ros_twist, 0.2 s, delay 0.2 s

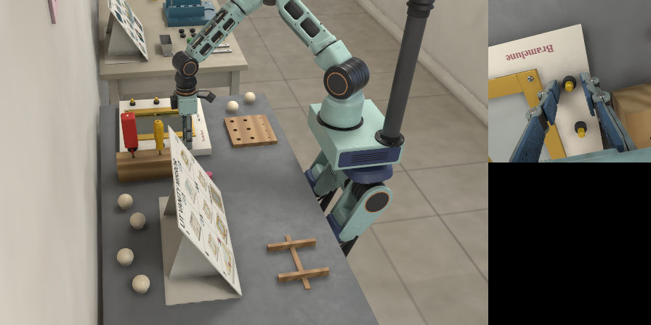R 504 -159 53, 0 0 -100, -1 100 0, 36. Base. Camera 681 1396 1109, -19 -78 -59, -98 21 3

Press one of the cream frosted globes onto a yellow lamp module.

twist: {linear: {x: -0.002, y: -0.001, z: 0.097}, angular: {x: 0.00, y: -0.02, z: -0.02}}
gripper: {position: 0.036}
cmd_vel: {linear: {x: 0.000, y: 0.000}, angular: {z: 0.00}}
